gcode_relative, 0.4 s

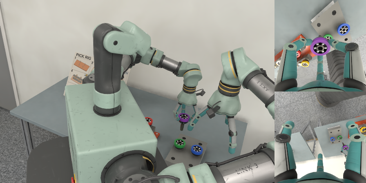R 383 15 445, 0 0 -100, 0 100 0, 142, tips 0 -82 147, 71 41 147, -71 41 147. L 497 390 213, 1 0 -100, 63 -77 1, 50, tips 0 33 146, 29 -16 146, -28 -17 145. Base. Camera -90 -515 971, 30 80 -52, 95 -31 6

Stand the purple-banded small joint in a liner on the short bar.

T1 G91 G1 X0.1 Y-0.3 Z0.0
T2 G91 G1 X-86.0 Y43.8 Z0.7 A0.0 B0.0 C0.0 S35.5
